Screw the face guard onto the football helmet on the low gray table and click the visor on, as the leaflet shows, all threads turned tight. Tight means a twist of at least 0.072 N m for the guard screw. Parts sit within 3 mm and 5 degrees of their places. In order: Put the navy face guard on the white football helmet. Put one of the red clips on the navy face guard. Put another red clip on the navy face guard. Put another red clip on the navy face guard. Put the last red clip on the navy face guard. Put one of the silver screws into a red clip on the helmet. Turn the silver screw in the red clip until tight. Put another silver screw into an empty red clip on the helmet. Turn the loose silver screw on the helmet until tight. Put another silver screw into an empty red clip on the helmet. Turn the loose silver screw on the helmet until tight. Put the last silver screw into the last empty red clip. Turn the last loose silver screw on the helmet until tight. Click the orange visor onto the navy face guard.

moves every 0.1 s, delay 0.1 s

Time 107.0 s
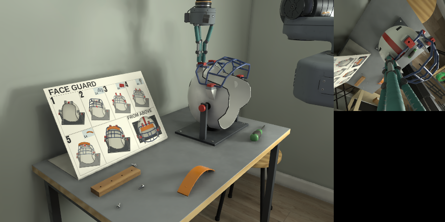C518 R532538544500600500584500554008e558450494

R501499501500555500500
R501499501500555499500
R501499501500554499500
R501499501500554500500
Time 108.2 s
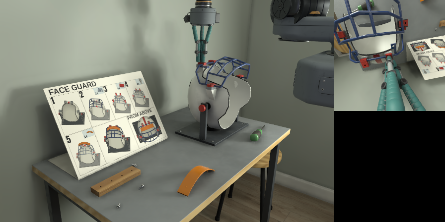C518 R532538544500600499467499406008e554454491

R501499501500552500500
R501499501500547499500
R501499501500529499500
hold
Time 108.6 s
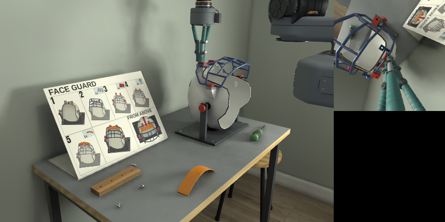C518 R532538544500600499413500452008e553456491

R501499501501501500500
hold
hold
R500499501500481499504
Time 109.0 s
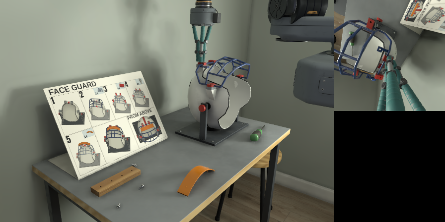C518 R532538544500600500411500455008e552455490

R500499500500462500500
R500499500500451500500
R499500499500445500500
R498500500501443500500
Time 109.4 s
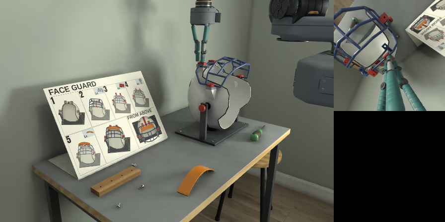C518 R532538544500600500449500414012e553454491

R499500500501443501500
R500500500500443500500
R500500500500444500500
R500501500500443500500
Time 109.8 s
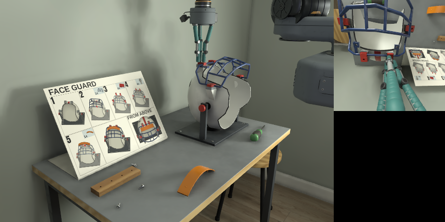C518 R531538544501600500533500405012e555451492

R500500499500443500500
R500500499500443500500
R500500500500443501500
R500500501500443501500
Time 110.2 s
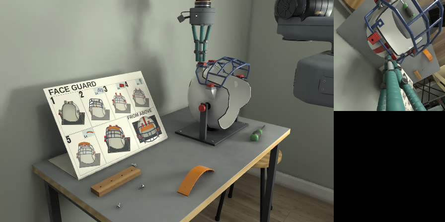C518 R531538544500600500593500463012e557450493

R500500500500443500500
R500500499500444500500
R500500500500443500500
R500500500500444500500
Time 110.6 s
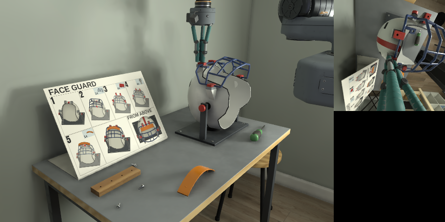C518 R531538544500600500583500556012e559449494

R500500500500444500500
R500500500500443500500
R500500500500443500500
R500500500500444500500
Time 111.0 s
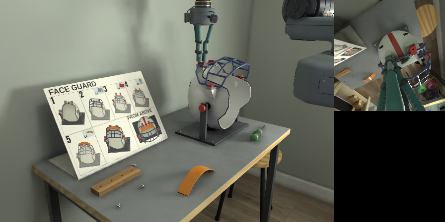C518 R531538544500600500523500597012e560450495

R500500500500443500500
R500500500500443500500
R500500500500444500500
R500500500500446500500
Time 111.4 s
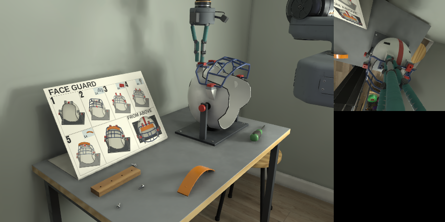C518 R531538544500600500442500581012e561450496

R500500500500455500495
R500500500500490500500
R500500500500526500500
R499500500500546500500
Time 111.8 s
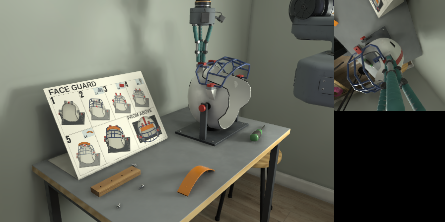C518 R532538544500600500416501555009e562451496

R499500500500552500500
R499500500500554500497
R499499500500555500500
R499499500500555500500
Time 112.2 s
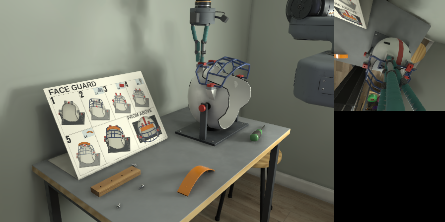C518 R532538544501600500479500598008e560450495

R499499500500555500500
R499499500500555501500
R499499500500555501500
R499499500500554500500
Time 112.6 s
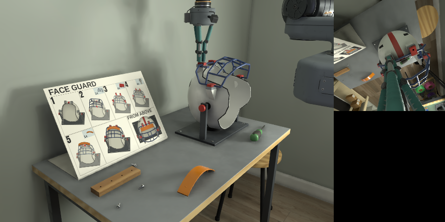C518 R532538544500600500559500581008e559450494

R499499500500555500500
R499499500500555500500
R499499500500554500500
R500499500500555500500
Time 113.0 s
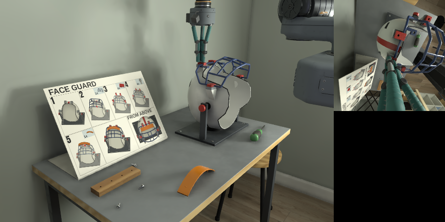C518 R532538544501600500600499501008e557450494

R500499500500555501500
R500499500500555500500
R499499500500555500500
R500499500500555500500
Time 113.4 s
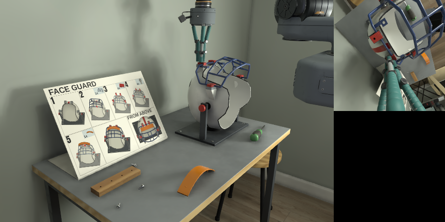C518 R532538544500600500568500427008e555451493

R500499500500554500500
R500499500500555500500
R500499500500555500500
R500499500500555500500
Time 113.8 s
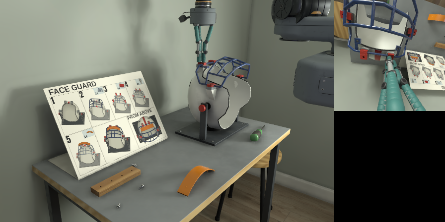C518 R532538544500600500503500400008e554453491

R500499500500555499500
R500499500500555499500
R500499500500555500500
R500499500500553500500
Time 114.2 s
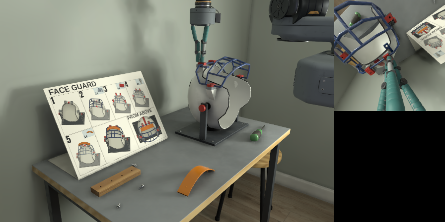C518 R532538544500600500421500438008e553455490

R500499500500547500500
R500499500500528500500
R500499500500510500500
hold
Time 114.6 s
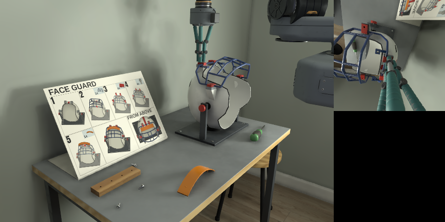C518 R532538544500600500402500479008e552456490

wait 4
R500498500
hold
hold
R500498500500481500504
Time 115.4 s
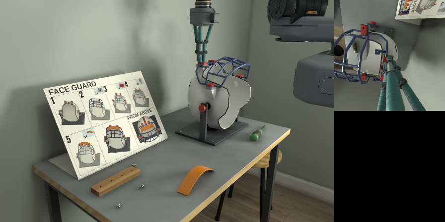C518 R532538544500600500402500479008e552456490

R500498500500462500500
R500498500500453500500
R500501500500448500500
R500501500500446500500
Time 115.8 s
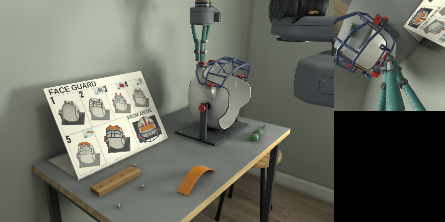C518 R531537544500600500436500423012e553454491

R500500500500445500500
R500500500500445500500
R500500500500446500500
R500500500500445501500
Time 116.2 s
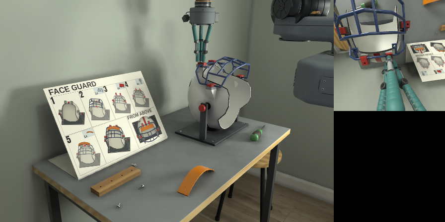C518 R531537544501600500514500401012e554452492

R500500500500445501500
R501500500500446500500
R500500500500445500500
R500500500500445500500
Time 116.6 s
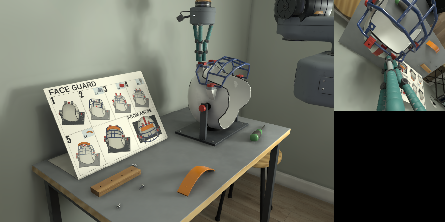C518 R531537544500600500588500453012e556451493

R500500500500445500500
R500500500500446501500
R500500500500446501500
R500500500500445500500
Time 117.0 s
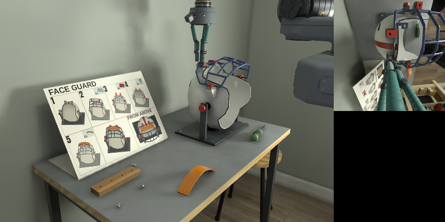C518 R531537544500600500595500532012e558450494

R500500500500445500500
R500500500500445500500
R500500500500446500500
R500500500500445500500
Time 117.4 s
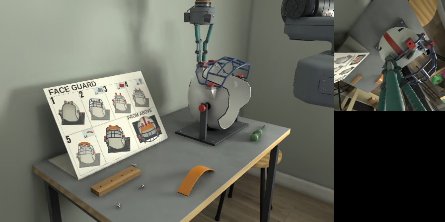C518 R531537544500600500549500587012e560450495

R500500500500445500500
R500500500500445500500
R500500500500446500500
R500500500500446501500
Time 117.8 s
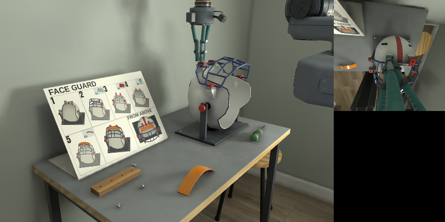C518 R531537544501600500469500595012e561450496

R500500500500446501500
R500500500500448500500
R500500500500456500495
R500500500500489500500
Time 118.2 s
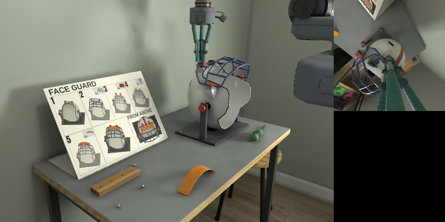C518 R531537544500600500412500548011e562451496

R500500500500526500500
R499499500500546500500
R499499500500553500500
R499499500500555500497
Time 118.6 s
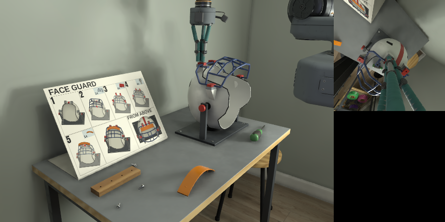C518 R532538544500600500452500588008e561450496

R499499500500554500500
R499499501500555500500
R499499501500555500500
R499499501500554500500
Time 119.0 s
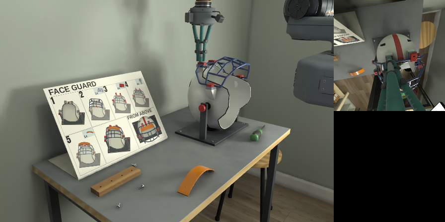C518 R532538544500600500541500591008e560450495

R499499501500555500500
R499499501500555500500
R499499501500555500500
R499499501500555500500
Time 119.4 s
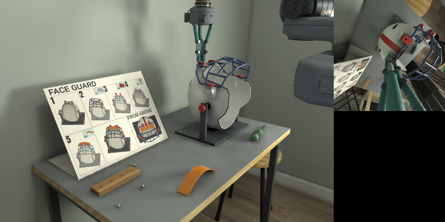C518 R532538544500600499591500540008e558450494

R499499501500555500500
R499499501501555500500
R499499501501555500500
R499499501500554500500
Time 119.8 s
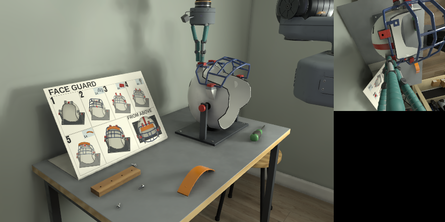C518 R532538544500600500592500460008e556451493

R500499501500555500500
R500499501500555500500
R500499500501555500500
R499499500501555500500
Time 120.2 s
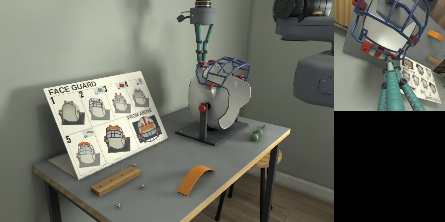C518 R532538544500600500532500405008e555452492

R499499500500555500500
R500499501499555500500
R500499501500555500500
R500499500500555500500
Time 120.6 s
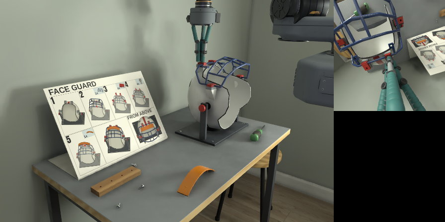C518 R532538544500600500452500412008e553454491

R500499500500555500500
R500499500500552499500
R500499500500546499500
R500499500500529500500
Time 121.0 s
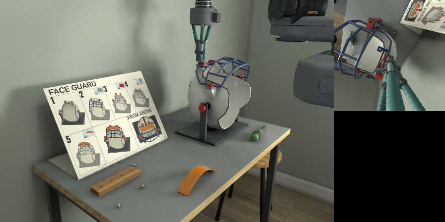C518 R531538544500600500404500471008e552456490

hold
R500499500500502500500
R500499500500500500500
R500499500500496500505
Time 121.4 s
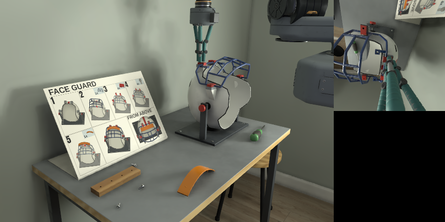C518 R531538544500600500402500480008e552456490

R500499501500481500500
R500499501500465500500
R500499501500453500500
R500499501500447500500
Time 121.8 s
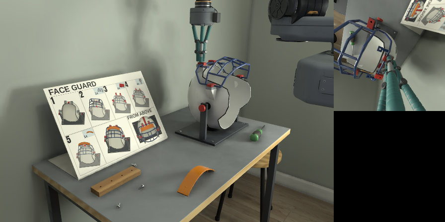C518 R531537544500600500422500438012e553455491

R500500500500445500500
R500500500500445501500
R500500499500445501500
R500500500500446500500
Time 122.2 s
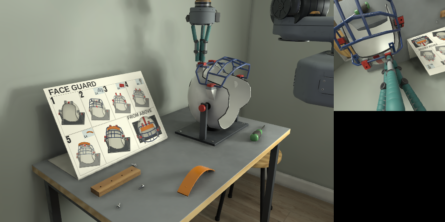C518 R531537544500600500493500400013e554452492

R500500500500445500500
R500500500500445500500
R500500500500446501500
R500500500500445501500
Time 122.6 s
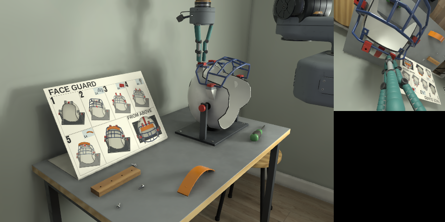C518 R531537544500600500568500427013e556451493

R500500500500445500500
R500500500500445500500
R500500500500445500500
R500500500500446501500
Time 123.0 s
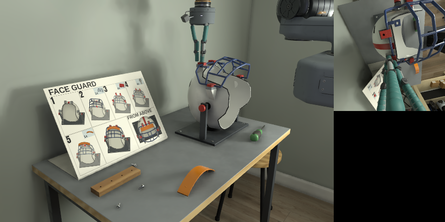C518 R531537544501600500599500512013e557450494

R500500500500446501500
R500500500500445500500
R500500500500445500500
R500500500500445500500
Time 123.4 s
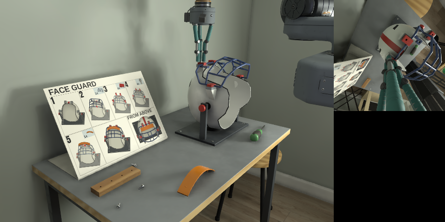C518 R531537544500600500566500575013e559450495

R500500500500445500500
R500500500500445500500
R500500500500445501500
R500500500500446501500
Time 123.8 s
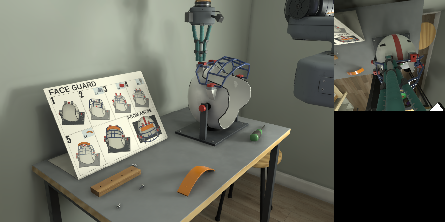C518 R531537544500600500479500598013e561450496

R500500500500446500500
R500500500501446500500
R500500500500447500500
R500500499500456500494
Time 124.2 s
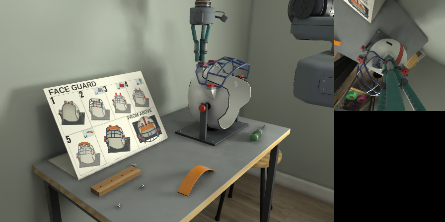C518 R531537544500600500420500561013e562451496

R500500500500490500500
R500500500500526500500
R499500501500546500500
R499499501500553500500
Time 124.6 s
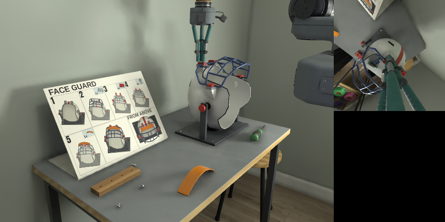C518 R532538544500600500434500575008e562451496

R499499501500555500500
R499499501500556500500
R499499501500555500500
R499499501500555500500
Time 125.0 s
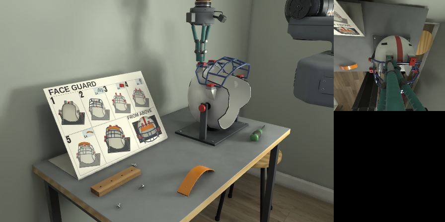C518 R532538544500600499512500599008e560450496

R499499501500555500500
R499499501500555500500
R499499501501555500500
R499499501501555500500
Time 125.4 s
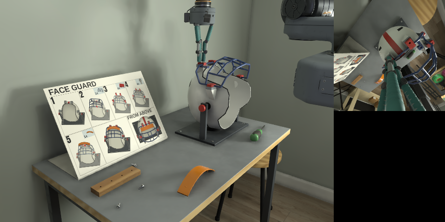C518 R532538544501600499581500559008e558450495

R499499501500555500500
R499499501500555500500
R499499501500555500500
R499499501501555500500
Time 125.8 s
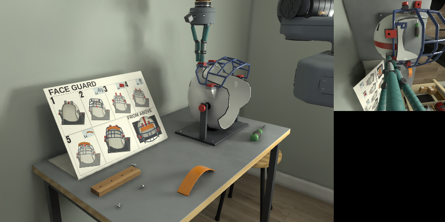C518 R532538544500600499595499470008e557451494

R499499501501555500500
R499499501501555500500
R499499501500555500500
R499499501500555500500
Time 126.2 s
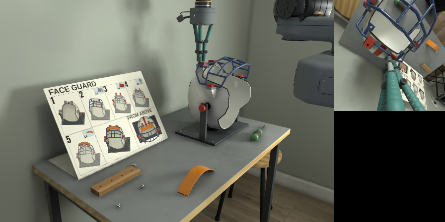C518 R532538544500600499551499414008e555452493

R499499501500555500500
R499499501501554500500
R500499501501555500500
R500499501500555500500
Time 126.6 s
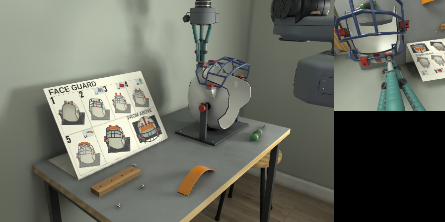C518 R532538544500600500461500408008e554453491

R500499501500555500500
R500499501500554500500
R500499501500553500500
R500499501500547499500
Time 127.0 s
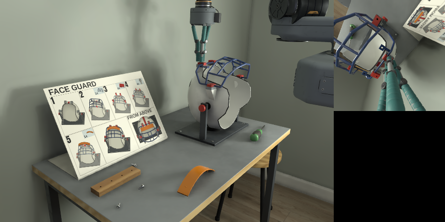C518 R532538544500600500410500455008e553455490

R500499501500528499500
R500499501500510500500
hold
hold
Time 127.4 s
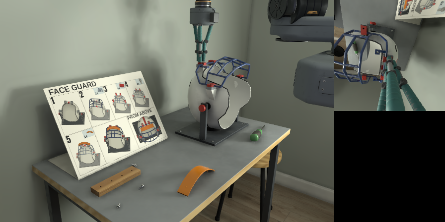C518 R531538544500600499402500480008e552457490

R500499501501481500505
R500499501501461500500
R500500501500449500500
R500501500500444500500
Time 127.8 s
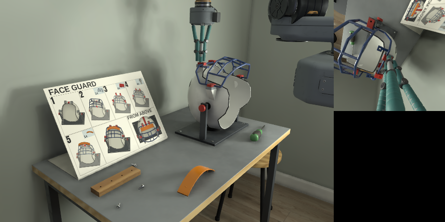C518 R531537544501600500422500437013e553455491

R500500499500442501500
R500499499500441501500
R500500500500441500500
R500500501500441500500
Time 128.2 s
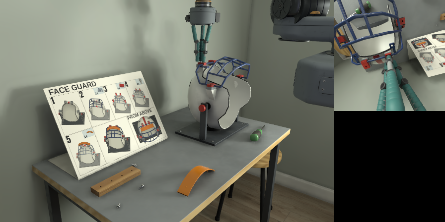C518 R531537544500600500500500400013e554452492

R500500500500442500500
R500500500500441501500
R500500499500441501500
R500500500500441501500
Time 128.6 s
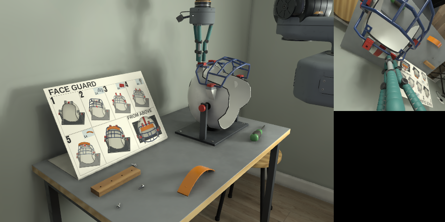C518 R531538544500600500577500437013e556451493

R500500500500442500500
R500500500501442500500
R500500500500441500500
R500500500500441500500
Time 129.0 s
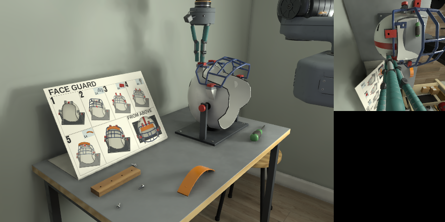C518 R531537544500600500598500520013e558450494

R500500501500442500500
R500500500500442501500
R500500500500441500500
R500500500500442500500
